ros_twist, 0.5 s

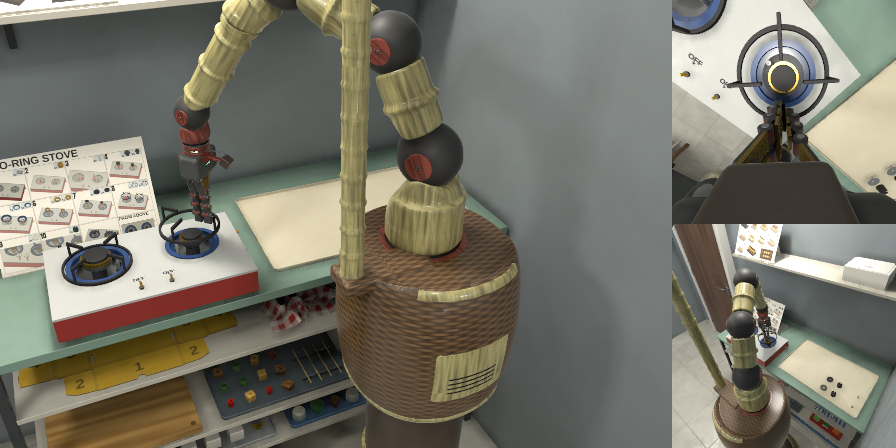R 479 364 182, 0 -1 -100, 72 -70 1, 4. Base. Camera -943 639 1079, 76 -34 -55, -40 -92 1

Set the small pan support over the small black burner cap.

twist: {linear: {x: -0.001, y: 0.001, z: -0.009}, angular: {x: 0.00, y: 0.00, z: -0.01}}
gripper: {position: 0.000}
cmd_vel: {linear: {x: 0.000, y: 0.000}, angular: {z: 0.000}}
